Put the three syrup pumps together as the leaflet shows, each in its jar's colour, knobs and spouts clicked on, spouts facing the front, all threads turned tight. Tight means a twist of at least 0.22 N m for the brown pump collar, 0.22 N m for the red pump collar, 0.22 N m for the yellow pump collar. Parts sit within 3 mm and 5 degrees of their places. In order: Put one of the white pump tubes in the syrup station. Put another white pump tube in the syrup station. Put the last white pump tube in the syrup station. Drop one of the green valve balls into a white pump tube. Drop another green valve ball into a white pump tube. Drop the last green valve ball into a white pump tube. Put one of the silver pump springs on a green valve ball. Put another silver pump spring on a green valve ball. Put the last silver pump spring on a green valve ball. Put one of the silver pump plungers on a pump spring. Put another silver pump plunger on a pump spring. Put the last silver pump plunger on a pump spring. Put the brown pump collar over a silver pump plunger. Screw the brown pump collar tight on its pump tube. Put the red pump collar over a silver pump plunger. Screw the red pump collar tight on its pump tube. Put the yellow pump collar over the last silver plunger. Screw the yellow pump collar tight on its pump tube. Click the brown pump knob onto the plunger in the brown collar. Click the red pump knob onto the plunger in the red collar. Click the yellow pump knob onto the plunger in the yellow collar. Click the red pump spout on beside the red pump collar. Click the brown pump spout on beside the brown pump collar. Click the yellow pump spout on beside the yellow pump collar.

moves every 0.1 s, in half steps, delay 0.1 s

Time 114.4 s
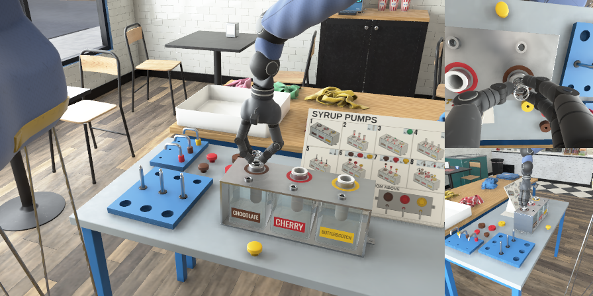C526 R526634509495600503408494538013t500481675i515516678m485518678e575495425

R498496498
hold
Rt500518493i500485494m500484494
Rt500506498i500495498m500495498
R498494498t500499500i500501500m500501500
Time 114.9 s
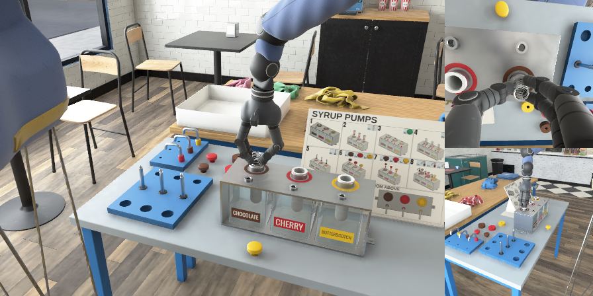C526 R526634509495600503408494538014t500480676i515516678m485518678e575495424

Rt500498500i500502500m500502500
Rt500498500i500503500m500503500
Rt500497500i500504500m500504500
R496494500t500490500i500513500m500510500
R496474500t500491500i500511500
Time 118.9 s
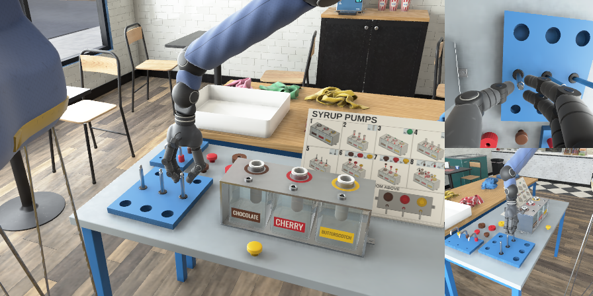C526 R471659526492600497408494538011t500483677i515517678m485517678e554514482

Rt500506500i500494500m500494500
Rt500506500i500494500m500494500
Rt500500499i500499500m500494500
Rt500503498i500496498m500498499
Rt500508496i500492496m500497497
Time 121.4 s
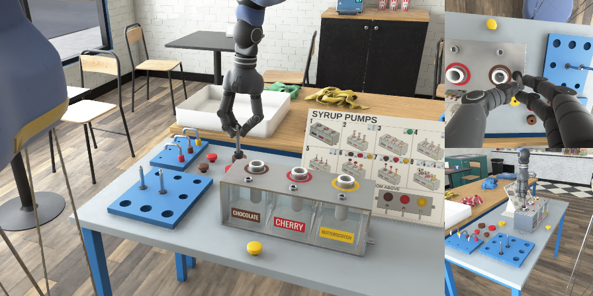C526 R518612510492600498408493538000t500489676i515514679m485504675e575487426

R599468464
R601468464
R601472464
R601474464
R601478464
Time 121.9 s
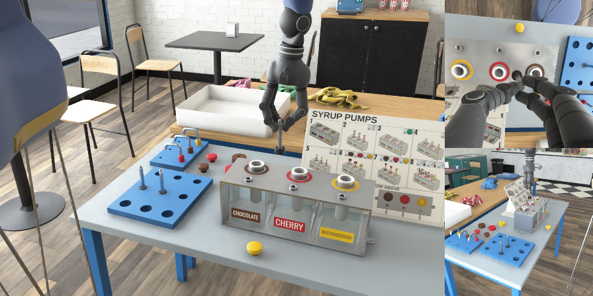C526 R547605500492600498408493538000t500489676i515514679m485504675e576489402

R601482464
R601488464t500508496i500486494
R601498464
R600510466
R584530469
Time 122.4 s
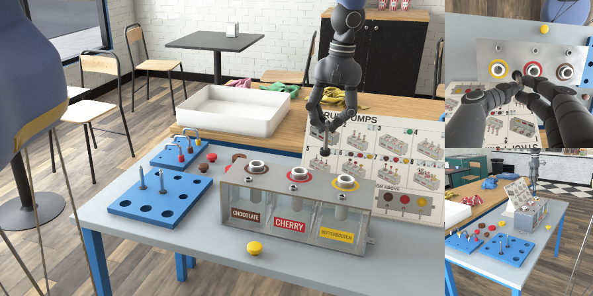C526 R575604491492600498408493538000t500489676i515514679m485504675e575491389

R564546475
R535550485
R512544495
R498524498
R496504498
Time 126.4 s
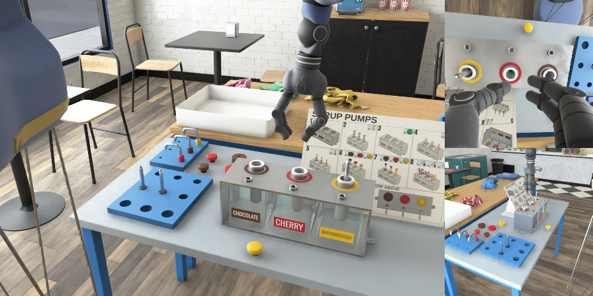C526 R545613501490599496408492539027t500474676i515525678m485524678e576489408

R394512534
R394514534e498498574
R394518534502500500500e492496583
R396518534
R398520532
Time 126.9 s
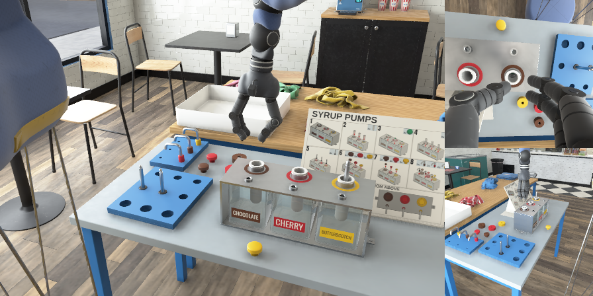C526 R517618511491600496408493539027t500474676i515525678m485524678e575488431

R396520534
R396522534502500500500e477514596
R396524534e472510601
R396524534502500500500
R398526532
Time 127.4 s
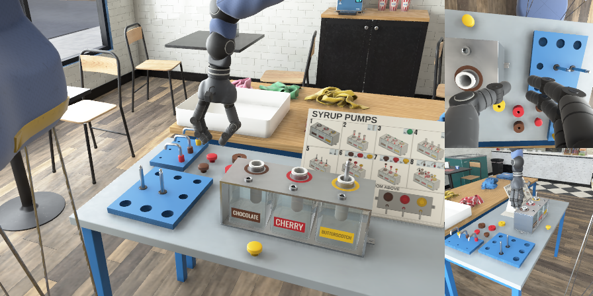C526 R490625521491600496408494539027t500474676i515525678m485524678e567492459

R400530532502500500500
R400532532e450528598
R402538532
R404544532502500500500
R414552527
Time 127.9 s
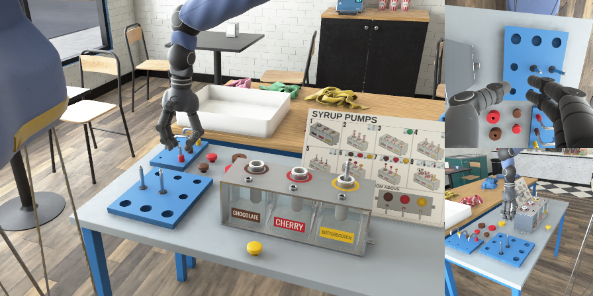C526 R464635530492600497408494539027t500474676i515525678m485524678e553501486

R429556522e447544564
R455552512502500500500e463536541
R478540506
R494522498
hold
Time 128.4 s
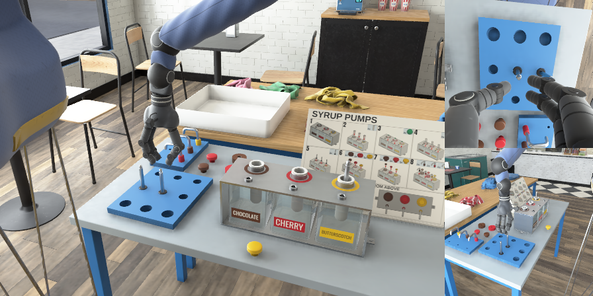C526 R453648534493600497408494539027t500474676i515525678m485524678e545509497

hold
hold
R496512500
R496526498
R498536496
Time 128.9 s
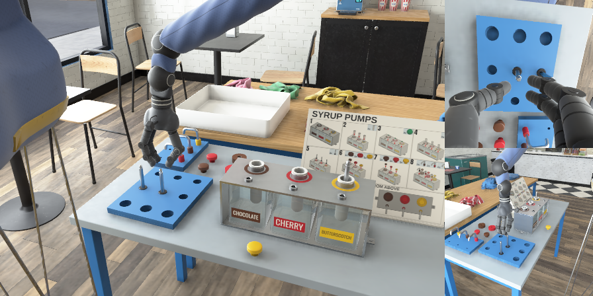C526 R453651534492600497408494539027t500474676i515525678m485524678e544512497

R500540498
R498532498
R496520498
R498508498
R498500498
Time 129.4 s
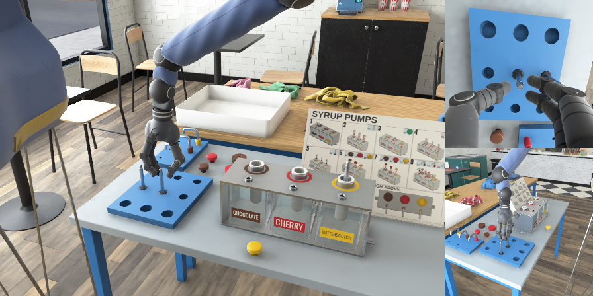C526 R453659534492600497408494539027t500474676i515525678m485524678e543517497

hold
hold
R498500498t500503500i500496500m500497500
R498502498t500504500i500495500m500496500
Ri500495500
Rt500504500i500495500m500496500
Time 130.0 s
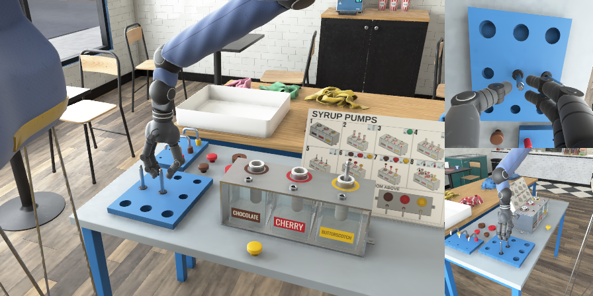C526 R453659534492600498408494539020t500478676i515520678m485521678e543517496

Rt500504500i500495500m500496500
Rt500504500i500495500m500496500
Rt500504500i500495500m500496500
Rt500504500i500495500m500496500
Rt500504500i500495500m500496500
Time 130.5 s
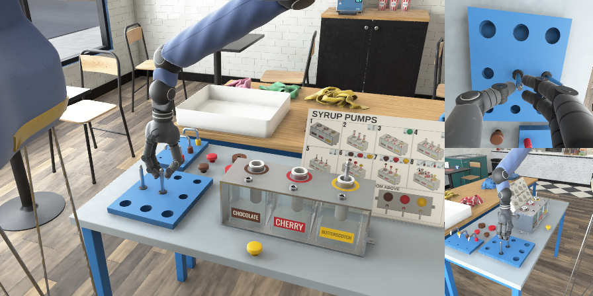C526 R453659534492600498408494539008t500484676i515513678m485515678e543517496

Rt500504501i500498500m500496501
Rt500499500i500500499m500496500
Ri500500499m500495500
Rt500502499i500498499m500499499
Rt500507498i500495499m500498499
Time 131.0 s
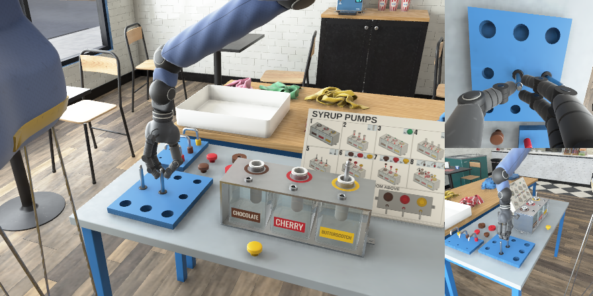C526 R453659534492600498408494539005t500484676i515513678m485509678e543517496

Rt500511496i500491497m500495497
Rt500512496i500489496m500493497
R498494498t500510496
R498476498i500488495e502482502
R500456498i500487495
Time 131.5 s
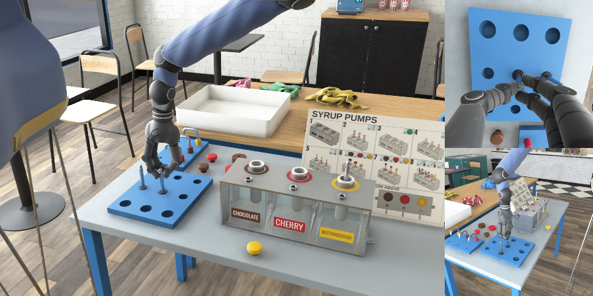C526 R453657534492600498408494539000t500489676i515513679m485504675e543516497

R510434497
R521422490
R543416485
R560420477e549440440
R574428472
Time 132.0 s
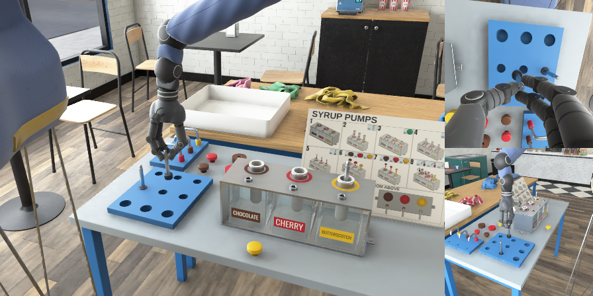C526 R462638531492600498408494539000t500489676i515513679m485504675e553502487

R580434472
R586444469
R590450469e549462404
R592454469e543464404
R592456467e538472401
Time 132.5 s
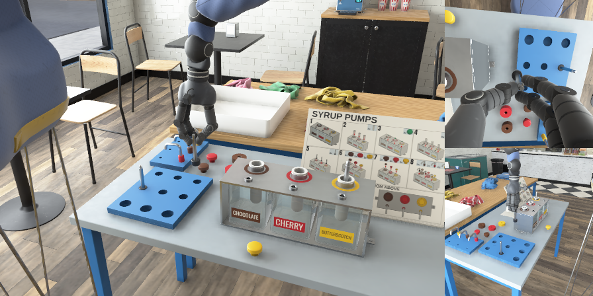C526 R486623523492600498408493539000t500489676i515513679m485504675e566491461

R592460465
R594462467
R596466466
R596464468
R596468466e513490409
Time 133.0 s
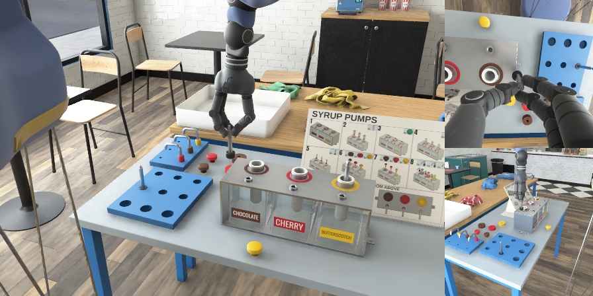C526 R513614514492600498408493538000t500489676i515513679m485504675e574488433

R596472466e511494411
R598472466e507500413
R597476464e504502419
R599484464
R596494466
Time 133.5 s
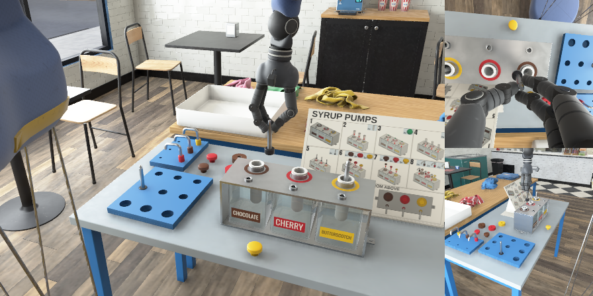C526 R540608504492600498408493538000t500489676i515513679m485504675e576487409

R584508469
R566522477
R539532485
R516532495t500508497i500486494
R502520498
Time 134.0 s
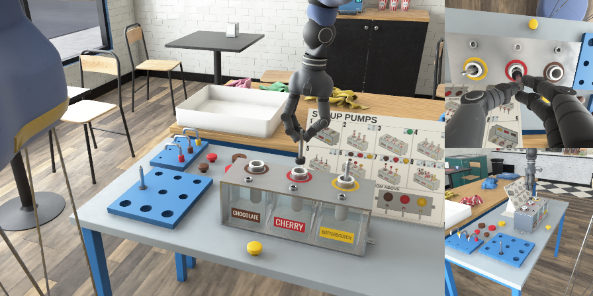C526 R556615499492600497408494539000t500489676i515513679m485504675e576490402

hold
hold
hold
R498502498498500500500
R496510498496500502500
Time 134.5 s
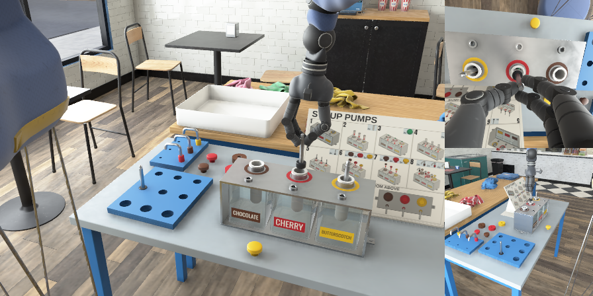C526 R556616499492600497408494539000t500488676i515513678m485504675e576490403

R496514500
R498516500498500502500
R498516498
R496518496
R496526496e501502512
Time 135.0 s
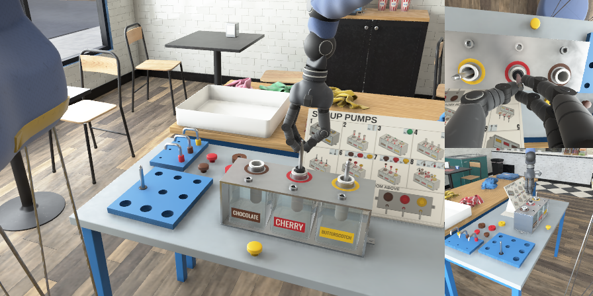C526 R556622499491599495408493539000t500488676i515513678m485504675e576491406

R496534498e502502520
R498536500e499504518
R498530498
R498514498
R498502496
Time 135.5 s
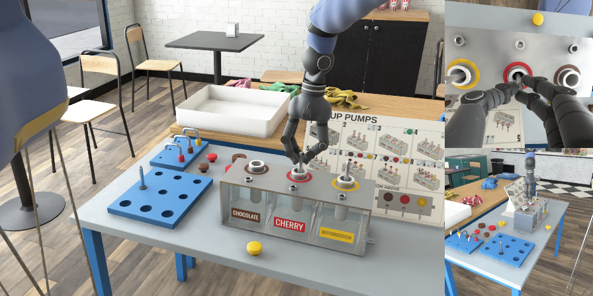C526 R556630499491599495408493539000t500488676i515513678m485503675e576492410

hold
R496496498
Rt500506498i500489496
Rt500502499i500496499m500499500
R498494500t500499500i500501500m500501500
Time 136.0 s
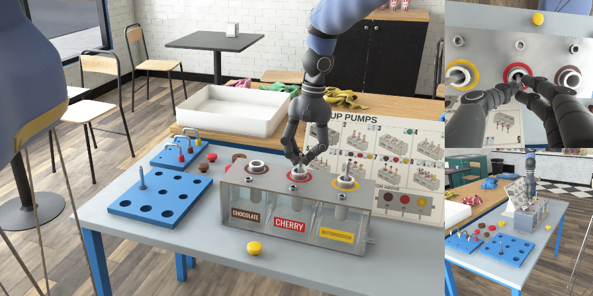C526 R556630499491599495408493539000t500488676i515514679m485503675e576492410

Rt500498500i500502500m500503500
Rt500497499i500503499m500504500
Rt500496499i500504499m500505500
R496492498t500489500i500510499m500515502
R498474498i500508500m500516503
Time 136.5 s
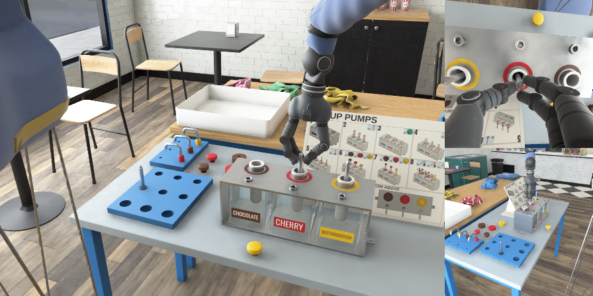C526 R556630499491599495408493539011t500481676i515519678m485511675e576492409

R496454498
R484444501m500507501
R469444508t500499500
R439454521500500500500
R414468529e499488542
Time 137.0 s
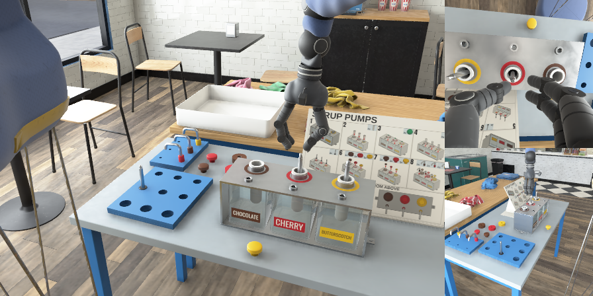C526 R549617502491600496408493539027t500474676i515524678m485524678e576490408

R400484534e499488562
R397492536e498492570
R394500534500500500500e496496575
R394504532
R394508532
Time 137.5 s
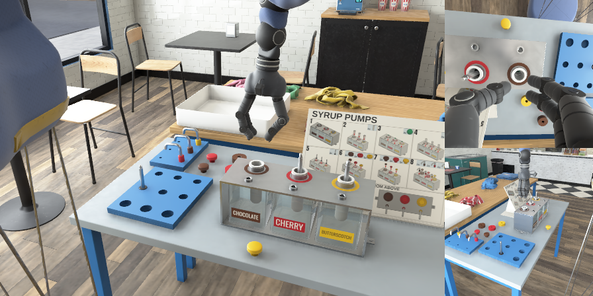C526 R522616511492600496408494539027t500474676i515524678m485524678e575487428

R396512532e483508588
R396512534502500500500e481506590
R396514534e477508592
R396516532e475512594
R396516534e467514595
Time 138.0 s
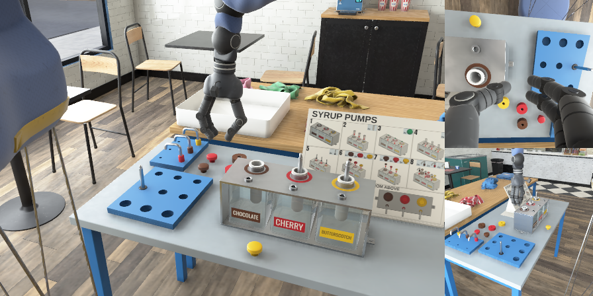C526 R494621521492600496408494539027t500474676i515524678m485524678e569489455

R398518534e465518591
R398520534e457524594
R398522534502500500500e453522594
R398524532e447526592
R398526532e447530586
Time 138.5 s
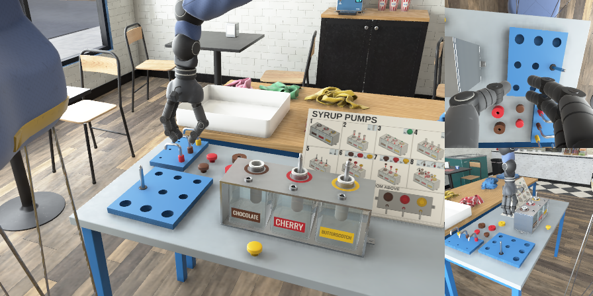C526 R467627530492600496408494539027t500474676i515524678m485524678e555494483

R400528532e438534585
R402536532502500500500e436538581
R406540529e436542573
R416550527e441548561
R429556522e444548551
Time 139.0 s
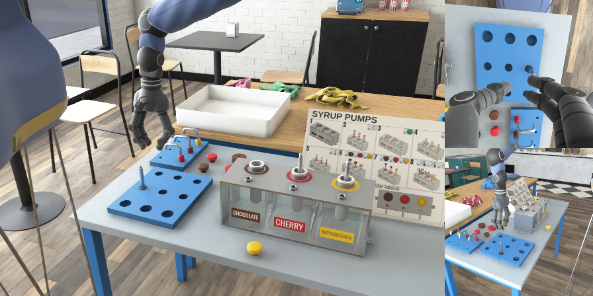C526 R442638539493600497408495539027t500474676i515524678m485524678e537505506

R455552512502500500500
R478540506
R494522500
R498506498
hold
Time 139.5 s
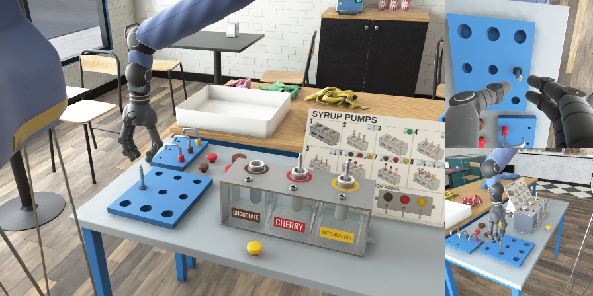C526 R436648541493600497408494539027t500474676i515524678m485524678e531512511

hold
R498510498
R498526498
R498538496
R500540496
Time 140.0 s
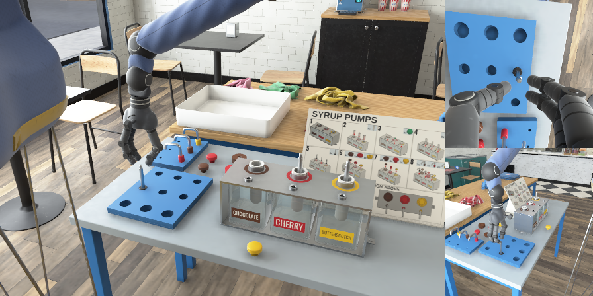C526 R436653541493600497408494539027t500474676i515524678m485524678e530515511

R500532498
R498520498
R498508498
hold
hold
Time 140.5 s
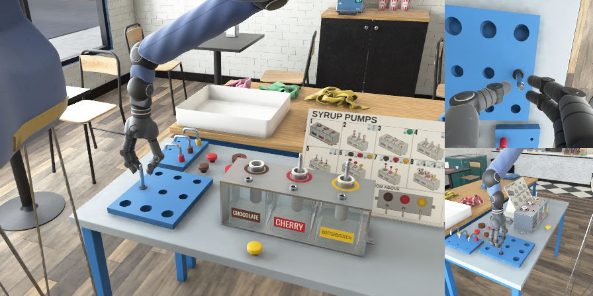C526 R436659541493600497408494539027t500474676i515524678m485524678e530519510

R498500498t500503500i500496500m500497500
Rt500504500i500495500m500496500
R498500498t500504500i500495500
Rt500504500i500495500m500496500
Rt500504500i500495500m500496500
Rt500504500i500495500
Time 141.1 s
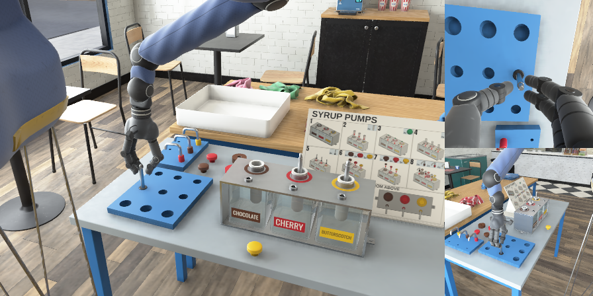C526 R436659541493600497408494539017t500480676i515518678m485519678e530519510

Rt500504500i500495500m500496500
Rt500504501i500495500m500496501
Rt500504501i500495500
Rt500505500i500498500m500495500
Rt500499500i500500499m500494500
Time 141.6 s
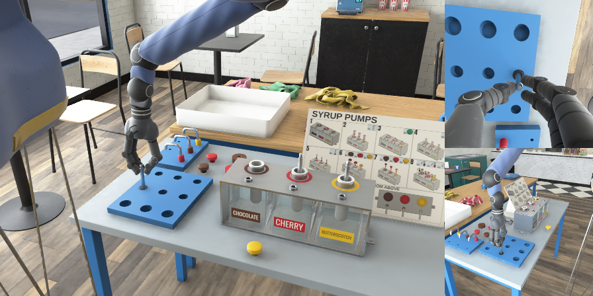C526 R436659541493600497408494539006t500485677i515513679m485514678e530519510

Rm500494500
Rt500502499i500497499m500499500
Rt500508497i500495498m500498498
Rt500512496i500491497m500496497
Rt500513495i500489496m500493497
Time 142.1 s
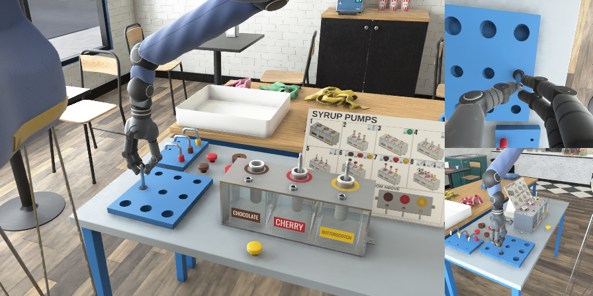C526 R436659541493600497408494539001t500487676i515513678m485508677e530519510

R498494500i500488496m500495498
R498478500t500510496i500487495e500482504
R500458498t500509496
R510440495
R525428488
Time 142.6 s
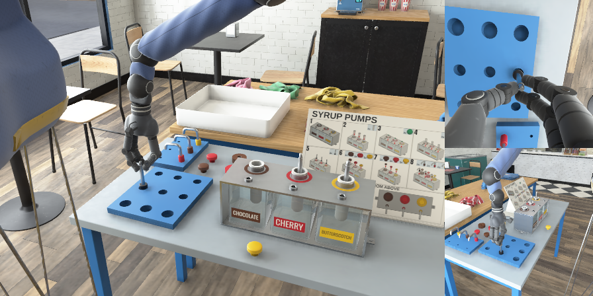C526 R437653541493600498408494539000t500489676i515514679m485504675e532514510

R549424482
R566430477e562444445
R576436474e565446435
R582442471e562456427
R586450469e564460419
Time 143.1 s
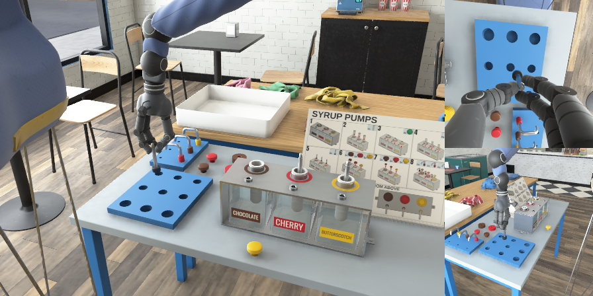C526 R453635535492600498408494539000t500489676i515514679m485504675e548500494

R586454469e560464415
R588456471e557464411
R588458469
R590460469
R590460469
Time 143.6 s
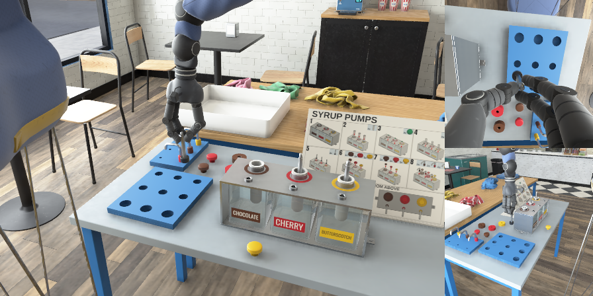C526 R477624527492600498408494539000t500489676i515514679m485504675e563491469

R590462467e538478403
R592464469e535478403
R592466469i500486494e531482403
R592468469
R592472467
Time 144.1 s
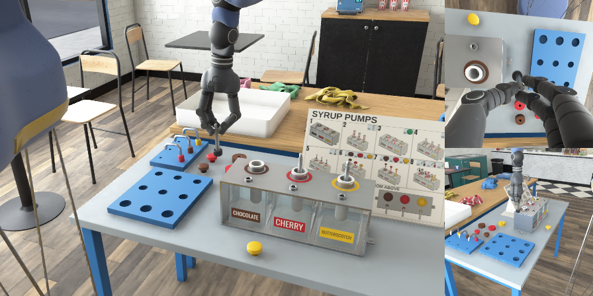C526 R503614519492600498408494539000t500489676i515514679m485504675e573486442

R592480467
R582488473
R568502477
R543518485
R517524491
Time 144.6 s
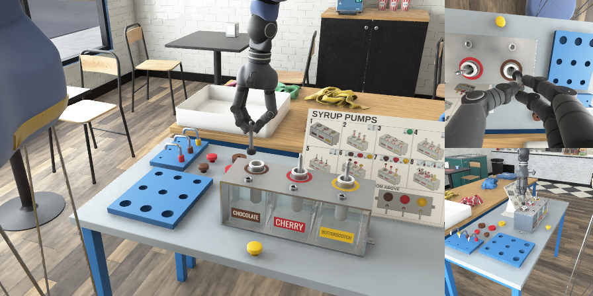C526 R525613512492600498408494539000t500489676i515514678m485504675e576487424

R504514498e498502500
R498502498e500498500
Re502498496
hold
hold
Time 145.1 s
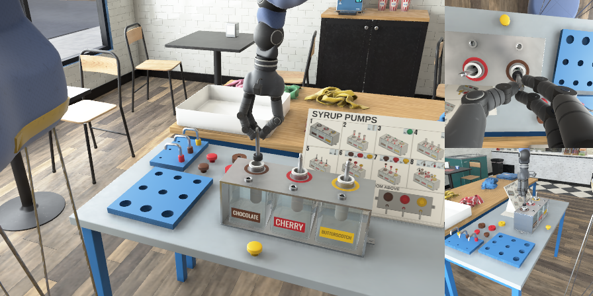C526 R527616511493600498408494539000t500489676i515514678m485504675e576487424

R498504498498500502500
R498510498496500506500t500508497i500485494
R498514498496500506500
R498514498498500504500
R496516498
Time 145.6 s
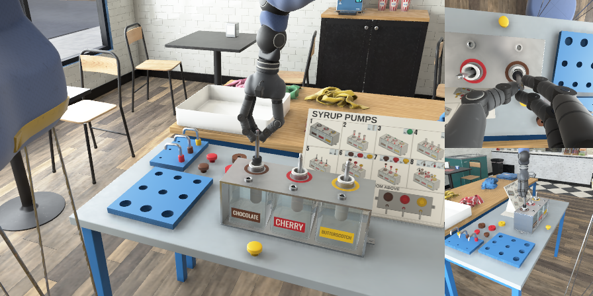C526 R527619511489599496408492539000t500488677i515513678m485504675e575488425

R496520496
R496528498
R498536498
R498536498
R498530498
